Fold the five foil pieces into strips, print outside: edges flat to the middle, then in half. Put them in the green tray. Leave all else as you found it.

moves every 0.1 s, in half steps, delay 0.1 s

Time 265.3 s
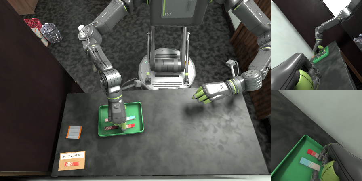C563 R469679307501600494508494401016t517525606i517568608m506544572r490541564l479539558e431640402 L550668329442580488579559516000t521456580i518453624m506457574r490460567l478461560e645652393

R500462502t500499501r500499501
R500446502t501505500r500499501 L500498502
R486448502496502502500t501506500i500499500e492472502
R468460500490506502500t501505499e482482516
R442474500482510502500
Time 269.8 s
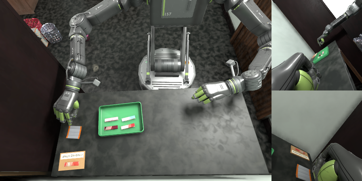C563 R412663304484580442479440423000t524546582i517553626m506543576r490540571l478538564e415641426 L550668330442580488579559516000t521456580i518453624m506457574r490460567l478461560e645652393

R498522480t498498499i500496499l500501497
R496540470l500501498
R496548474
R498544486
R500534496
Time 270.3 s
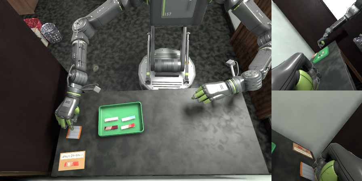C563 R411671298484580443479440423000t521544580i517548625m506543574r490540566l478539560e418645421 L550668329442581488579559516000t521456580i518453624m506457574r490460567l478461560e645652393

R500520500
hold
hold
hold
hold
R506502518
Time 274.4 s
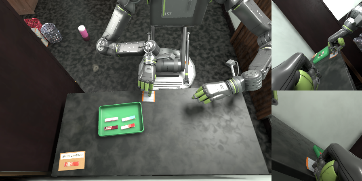C563 R501677339488580441485440421000t521544580i517549625m506543574r490540566l478539560e442675415 L550668330442580488579559516000t521456580i518453624m506457574r490460567l478461560e645652393

R562500470502498500500e558508460
R558500468e554504466
R548500474500498500500e544502474
R534502482e530500482
R518502490
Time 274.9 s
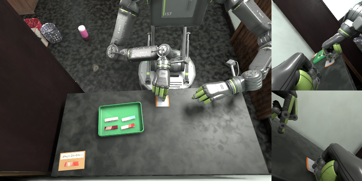C563 R517677332489580441486440421000t521544580i517547624m506543574r490540566l478539560e456677405 L550668329442580488579559516000t521456580i518453624m506457574r490460567l478461560e645652393

R504498498
R498488502
R496474502502498498500i500499500
R494456500512496498500
R492444500522494498500i500501500
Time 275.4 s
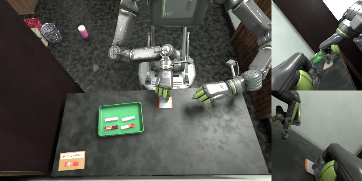C563 R519674330490581442486441421000t521544580i517546624m506543574r490540566l478539560e459676403 L550668329442580488579559516000t521456580i518453624m506457574r490460567l478461560e645652393

R492442500526492498500
R492450500526492498500
R494470502516494500500
R496488502506498500500
hold
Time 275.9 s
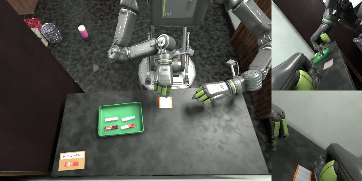C563 R518663331494591459491458410000t521544580i518545624m506543574r490540566l478539560e460668396 L550668329442580488579559516000t521456580i518453624m506457574r490460567l478461560e645652393

hold
hold
hold
R498498502
R496498502
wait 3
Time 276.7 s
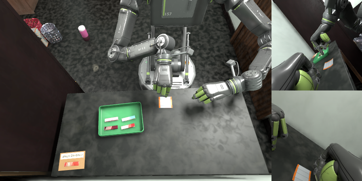C563 R517663331494591459490459409000t521544580i518545624m506543574r490540566l478539560e460668396 L550668330442580488579559516000t521456580i518453624m506457574r490460567l478461560e645652393

Rt500501502i499505502
Rt499499516i497519505
Rt497483537i497540504
Rt495454540i498548500l501500500
Rt496449525i500541495
Rt498462506
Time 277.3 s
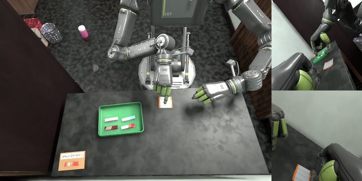C563 R517663331494591459490459409037t517516623i514591628m506543574r490540566l478539560e460668396 L550668330442580488579559516000t521456580i518453624m506457574r490460567l478461560e645652393

Rt499482498
hold
hold
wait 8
R498500502504500500500t500510501i500495500 L496498502
R498502502506498500500t500516500i500489500 L492500500
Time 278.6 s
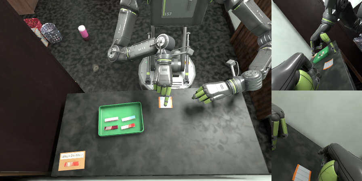C563 R517663331494591460490459409069t515488623i515601625m506543574r490540566l479539560e460668396 L550668330442580488579559516000t521456580i518453624m506457574r490460567l478461560e645652393

R496502502508498498500t500516497 L486500500
R494504502510496498500t500513490i500495498 L484498500
R496506502512496500500t501513484i500492488 L484498500
R496506500512496500500t501511486i501488482 L484498500
R496504500512498498500t500508492i501490484 L484498500498502500500
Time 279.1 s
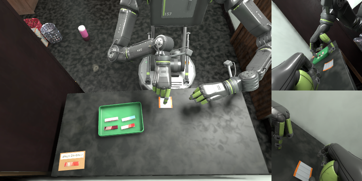C563 R517665331496595469493468405035t516514611i515583619m506543574r490540566l479539560e460667396 L547668329442580488579559516000t521456580i518453624m506457574r490460567l478461560e643652392

R494504502512498498500t500503498i501493493 L484498500
R496506502512496500500t500503500i500497499 L484498500
R496506500512496500500t500501500i500499500 L484498500
R496506502512496498500t500504499i500497499m500500498r500500498l500500499 L484498500500502500500
R496506502512496498500t500499499i500498499m499500500r500500499l501500500e496492496 L484500500
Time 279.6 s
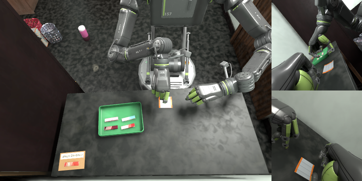C563 R516667331498598480495480402024t516520607i516575608m506543574r490540566l479539559e460666395 L543669329441580488579560515000t521456580i518453624m506457574r490460567l478461560e640653390

R496506500512496500500t500502499i500496499m500500499r500500499l500500499 L484502500
R496504500512498500500t500499500i500500501m500500501r500500501l500500501 L486504500
R496504500512498498500t500501500i500499500l500501500 L488506500
R496506502512496498500t500500501i500502501l500500501 L492508500
R496506502512496500500i500501500 L494510502
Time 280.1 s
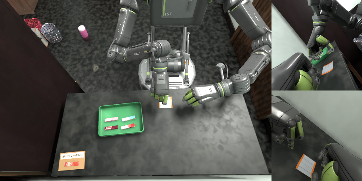C563 R515669331499600492499492400022t516521606i517572607m506543574r490540566l479539559e460665394 L539671328441580489579560515000t521456580i518453624m506457574r490460567l478461560e637654388

R496504502512496500500 L496512502e496502498
R496504500510498498500 L496510502
R498502500506498498500 L498506500
R498500502 L498502502500502500500
hold
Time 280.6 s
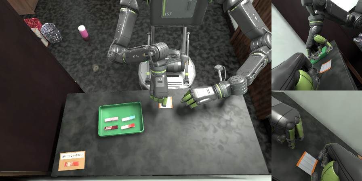C563 R514670332500600500501500400022t516521607i517573608m506543574r490540566l478539560e461664393 L539673328441580489579560515000t521456580i518453624m506457574r490460567l478461560e637655389

hold
L500498502
hold
R500500502e480476494
Re462454490
R498498502e458444490
R500498502502500500500e460442492
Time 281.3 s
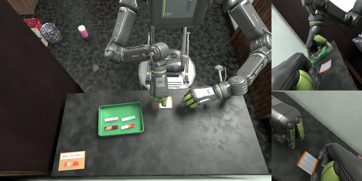C563 R514671332500600500501500400022t516521607i517573608m506543574r490540566l478539560e457659392 L539673328441580490579560514000t521456580i518453624m506457574r490460567l478461560e636655388

Re466438492
R500498502e468438494
R500498504e472438496
Re480452498
hold
